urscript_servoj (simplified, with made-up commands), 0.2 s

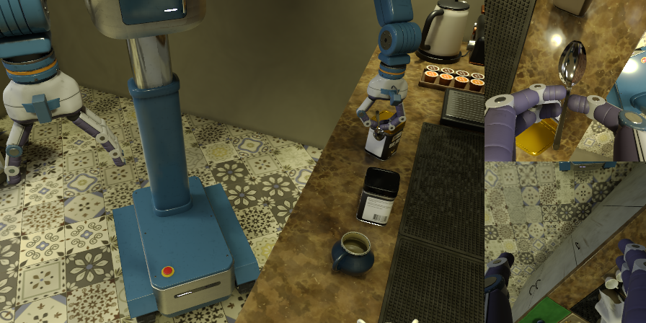R joints 133 0 65 0 -67 -90, 659 -225 1164, 0 0 -100, 0 100 0, 126, tips 0 -75 146, 12 74 147, -12 74 147. L joints 135 56 94 -56 -39 67, 483 489 946, 5 -4 -100, -42 -91 1, 3, tips 0 11 129, 12 -7 131, -12 -11 130. Torso joints 839. Camera 1187 -137 1547, -73 26 -63, 34 94 0
right: servoj([2.3222, -0.0004, 1.1299, -0.0001, -1.1739, -1.5696])
right: rq_move(0)
right: set_thumb([0.000, -0.075, 0.146])
right: set_index([0.012, 0.074, 0.147])
right: set_middle([-0.012, 0.074, 0.147])
left: servoj([2.3643, 0.9778, 1.6409, -0.9856, -0.6803, 1.1775])
left: rq_move(249)
left: set_thumb([0.000, 0.011, 0.129])
left: set_index([0.012, -0.007, 0.131])
left: set_middle([-0.012, -0.011, 0.130])
set_torso([0.839])

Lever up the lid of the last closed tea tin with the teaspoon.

left: servoj([2.4288, 1.0578, 1.6687, -1.1463, -0.7408, 1.5157])
left: rq_move(255)
left: set_thumb([0.000, 0.010, 0.129])
left: set_index([0.012, -0.005, 0.130])
left: set_middle([-0.012, -0.010, 0.130])
